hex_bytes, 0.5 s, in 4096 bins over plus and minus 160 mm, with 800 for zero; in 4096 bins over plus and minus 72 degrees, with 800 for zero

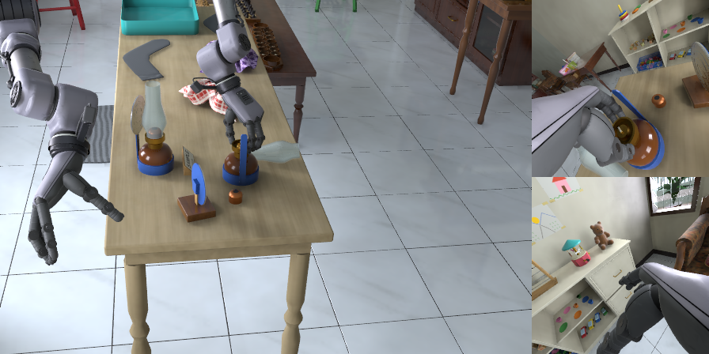R -249 623 779, 61 62 -50, -72 17 -67, 96, tips 15 -12 123, 26 105 124, 5 106 125, -16 106 122, -40 102 103. L -17 792 1381, 0 100 0, -79 1 61, 43, tips 15 -17 124, 23 -75 125, 5 -75 125, -12 -42 56, -27 -38 52. Base. Camera 889, 3 54 84, 100 -6 0

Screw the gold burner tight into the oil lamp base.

8008008008008008000008008008008008008008008008008008008008008008008028077CA7F97FE79787E7E792983E80C7768158007608238008008007FA7FF7F2800800800
